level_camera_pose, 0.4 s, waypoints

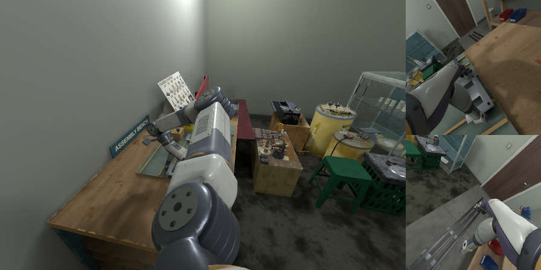R 570 281 -19, 0 100 0, 99 0 12, 96, tips 15 -12 123, 21 106 124, 4 106 125, -13 107 122, -28 104 102. L -105 530 550, -1 98 -17, -93 6 35, 96, tips 15 18 120, 21 -112 121, 4 -112 122, -13 -113 118, -28 -110 98. Base. Head 83 31. Camera 557, 0 52 85, 100 0 0
R643570245500600500599500512096t500500500i500500500m500500500r500500500l500500500 L474633387499598483407506535096t500500500i500500500m500500500r500500500l500500500 B500500500 E500500

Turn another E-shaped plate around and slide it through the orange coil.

L475633387499598483407506535096t500501500
